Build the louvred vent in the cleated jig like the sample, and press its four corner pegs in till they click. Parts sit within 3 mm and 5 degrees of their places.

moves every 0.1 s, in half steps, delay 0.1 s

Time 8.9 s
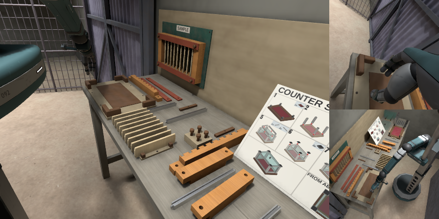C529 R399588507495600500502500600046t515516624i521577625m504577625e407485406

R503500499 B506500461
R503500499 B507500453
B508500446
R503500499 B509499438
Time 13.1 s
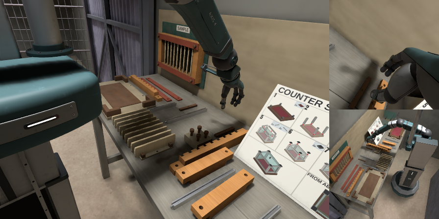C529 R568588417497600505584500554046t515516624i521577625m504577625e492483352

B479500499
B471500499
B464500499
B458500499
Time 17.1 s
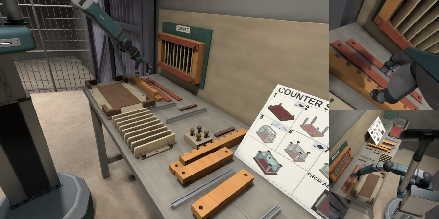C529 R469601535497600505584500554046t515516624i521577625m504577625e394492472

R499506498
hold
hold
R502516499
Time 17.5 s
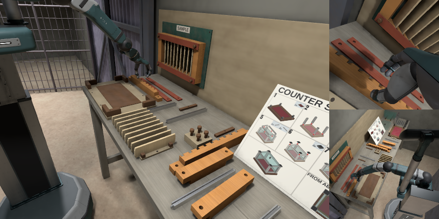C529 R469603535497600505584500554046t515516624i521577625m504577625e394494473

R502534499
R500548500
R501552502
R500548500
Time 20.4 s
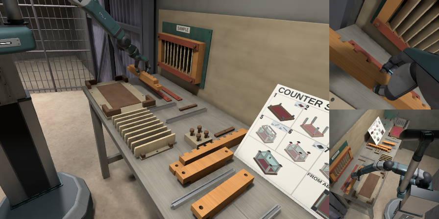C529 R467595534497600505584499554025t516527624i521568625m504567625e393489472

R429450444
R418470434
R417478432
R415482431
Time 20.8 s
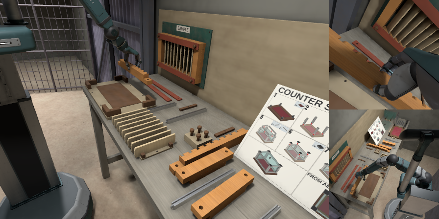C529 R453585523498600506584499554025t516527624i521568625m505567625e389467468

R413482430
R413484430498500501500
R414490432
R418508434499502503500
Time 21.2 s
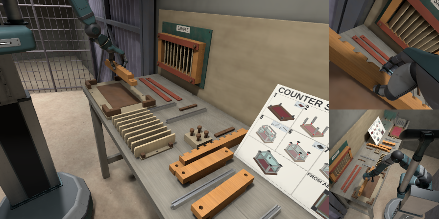C529 R435582508498600505584499554025t516527624i521568625m505567625e383452464

R423528438
R429540444
R436540451
R451532460
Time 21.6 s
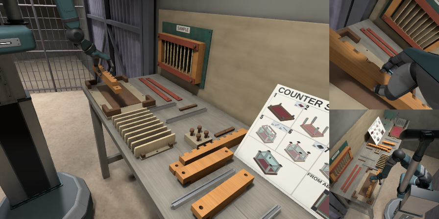C529 R419588496497600505585500553025t516527624i521568625m505567625e381450462

R467522474
R484510486
R494502494
hold
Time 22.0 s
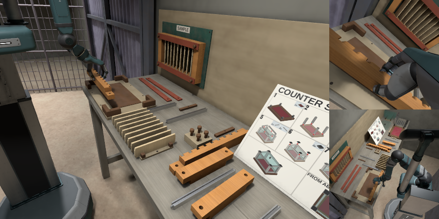C529 R413592491497600505585500553025t516527624i521568625m505567625e383452463

hold
R504510502
R507524507
R508536509
R508542509
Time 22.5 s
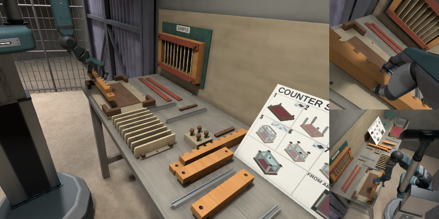C529 R414595492497600505585500553025t516527624i521568625m505567625e384455464

R505536504
R501524502
R500512500
hold
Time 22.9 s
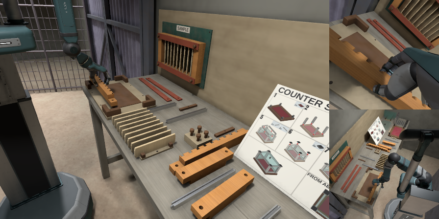C529 R415602493496600505585500553025t516527624i521568625m505567625e388462467

R499498498500502500500
hold
hold
hold
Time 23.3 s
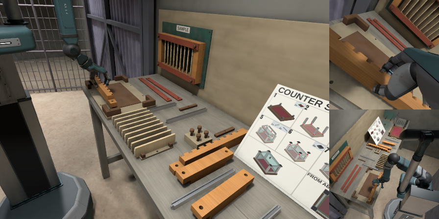C529 R415603493496600505585500553025t516527624i521568625m505567625e388463467

R500502500
R500506500
R500510500
R499510498
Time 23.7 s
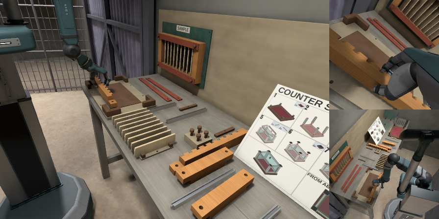C529 R415604493496600505585500553025t516527624i521568625m505567625e388464467

R499510498
R500508500
R500508500
R496508498
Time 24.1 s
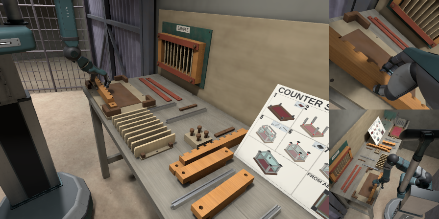C529 R415606493496600505585500553025t515527624i521568625m505567625e389466468

R492504495
R491500494
R490498492
R492498491
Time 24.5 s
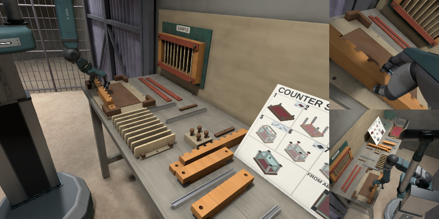C529 R414608492496600506585500553025t516527624i521568625m505567625e389467468

R496498490
R501500490
R502502489497500499500
R502504489
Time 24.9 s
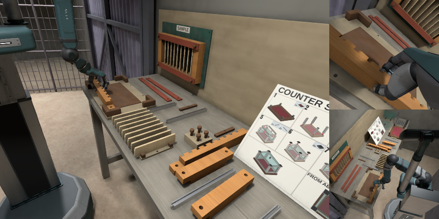C529 R413608491497600506585500552025t516528624i521568625m505567625e390467468

R500508493
R501510494
R500512496500500500500
R500510496
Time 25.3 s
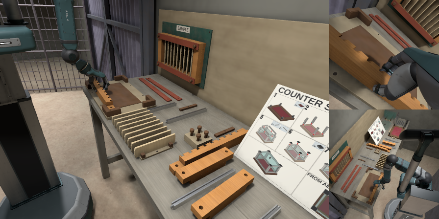C529 R413609491497600505585500553025t516528624i522568625m505567625e390469468

R500510496
R499512498
R499512498
hold
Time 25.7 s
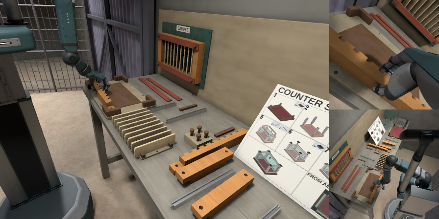C529 R413612491497600505585500553025t516528624i521568625m505567625e391471469

hold
R500498500500500500500
hold
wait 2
R500500500t502525491i499483495m500491497
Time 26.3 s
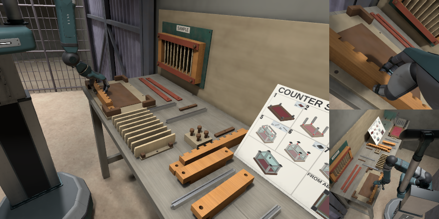C529 R413612491497600505585500553025t516527624i521568625m504567625e391472469

Rt501508498i500495499m500497499
Rt500499500i500501500m500501500
Rt500497500i500503500m500503500
R499500498t500494500i500505500m500505500
Rt500489500i500511500m500511500
Rt500491500i500508500m500508500
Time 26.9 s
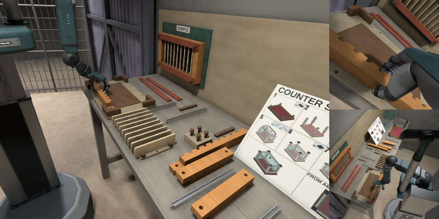C529 R413612491497600505585500553035t516522624i521573625m504571625e391472469

Rt500496500i500503500m500504500
R500496500
R500480500
R502458499
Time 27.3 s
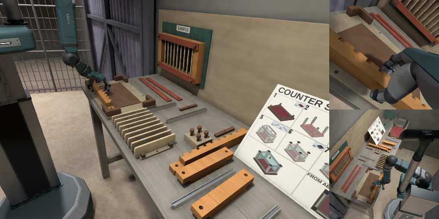C529 R413612491497600505585500553047t516516624i521578625m504578625e391472469

R502430496500502500500
R508416486500504500500t499500500
R525432453500514500500
R542458424500522500500
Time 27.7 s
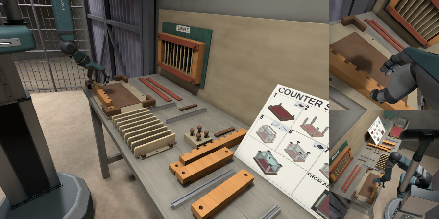C529 R415597489497600506586499551047t515516624i521578625m504577625e387459465

R548482403499528503500
R545494396498530501500
R539500390500530500500
R533502389499530498500
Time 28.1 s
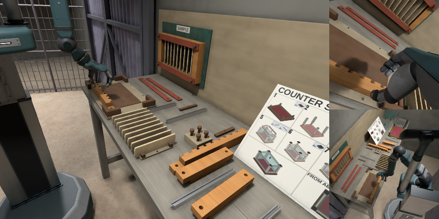C529 R424594469498600506595500532047t515516624i521578625m504577625e391453452

R527502386500530500500
R521500384500530500500
R515500382499530498500
R508500381497530499500
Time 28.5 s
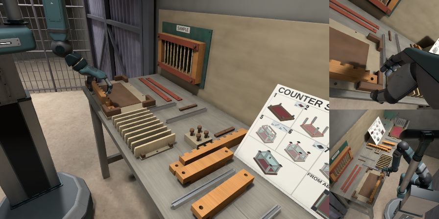C529 R429594446499600507599500511047t515516624i521578625m504577625e396453437

R502500380498532501500
R495500380500532500500
R486500381499532498500
R480500382498532501500
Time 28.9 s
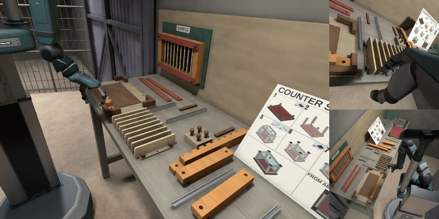C529 R429594422501600507599500488047t515516624i521578625m504577625e398453421

R474500384498532501500
R467500386500532500500
R460502388499532498500
R452502391498532501500
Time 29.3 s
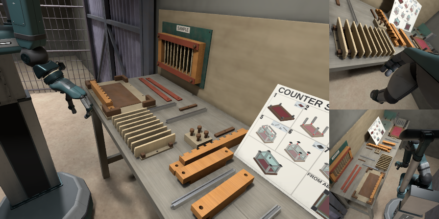C529 R423594399502600507594500465047t515516624i521578625m504577625e396453404

R447500394498532501500
R440500398500534500500
R433500403500534500500
R428500406498534501500
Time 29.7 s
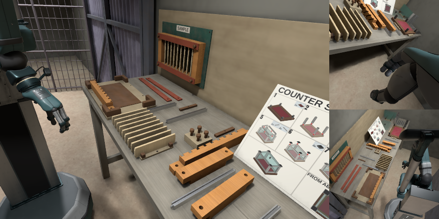C529 R412594378504600506582500443047t515516624i521578625m504577625e390454388

R421500410498534501500
R416502416498534501500
R410500422498534501500
R406500427498536501500
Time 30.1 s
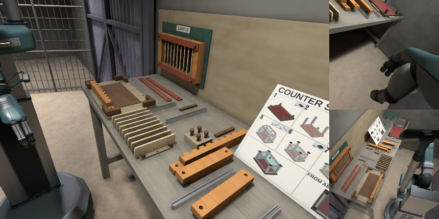C529 R396594360505600505566500425047t515516624i521578625m504577625e380454373

R402500435500536500500
R397502442500536500500
R394502449498536501500
R389500457498536501500
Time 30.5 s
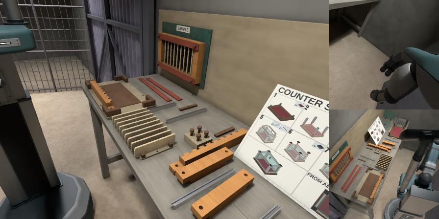C529 R376594348506600503544500410047t515516624i521578625m504577625e366454360

R386500463498538501500
R386500470500538500500
R392500479500536500500
R402500487499532503500
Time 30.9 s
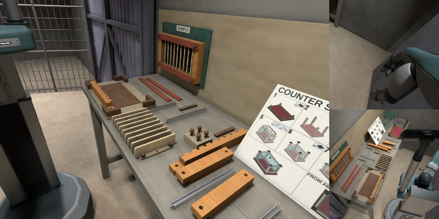C529 R354594341507600501518500402047t515516624i521578625m504577625e348455352

R425500493499524503500
R448500497499516503500
R474500500
hold
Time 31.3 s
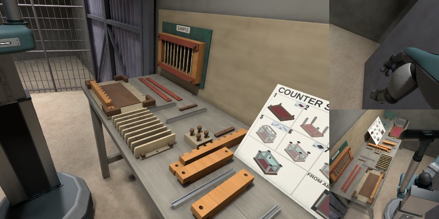C529 R340594339507600500502500400047t515516624i521578625m504577625e335456348

R497500499500500500500
hold
hold
B501500503
B504500509
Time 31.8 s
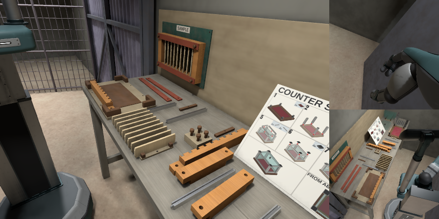C529 R339594339506600500502500400047t515516624i521578625m504577625e334456348

B507500516
B509500522
B511500527
R501500502 B514500533
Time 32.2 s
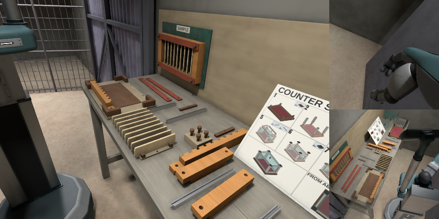C529 R346594338506600500507500400047t515516624i521578625m504577625e339456347

B517501538
B519501544
B521501549
B523501553
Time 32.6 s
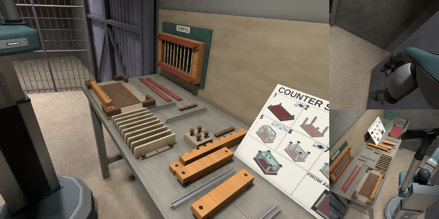C529 R362594337506600501519500402047t515516624i521578625m504577625e353456345

B525501558
B526502563
B528502567
R500500502 B530502569
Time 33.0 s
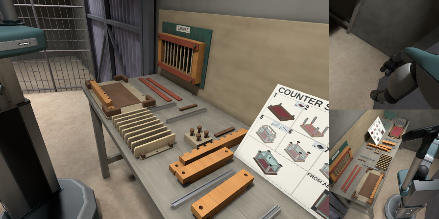C529 R386594339506600502536500407047t515516624i521578625m504577625e374456345

B532502572
B533502577
B534503580
B535503582
